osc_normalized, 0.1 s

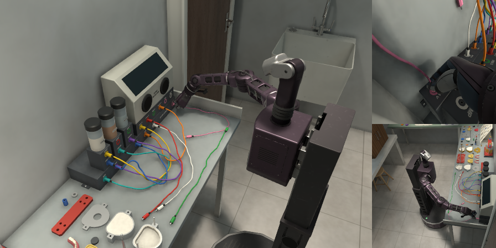R 662 -312 39, 66 -27 -71, -11 89 -44, 0, tips 13 29 105, 14 45 106, 5 36 62, -8 34 55, -18 33 50. Base. Camera -119 849 1012, 42 -66 -62, -84 -54 0

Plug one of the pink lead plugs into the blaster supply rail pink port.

[0.013, 0.000, 0.006, 0.000, 0.000, 0.000, 1.00, 0.000, 0.000, 0.000, 0.000, 0.000, 0.000, 0.000, 0.000, 0.000, 0.000, 0.000, -0.008, 0.000, 0.000, 0.000, 0.000, 0.000, 0.000]
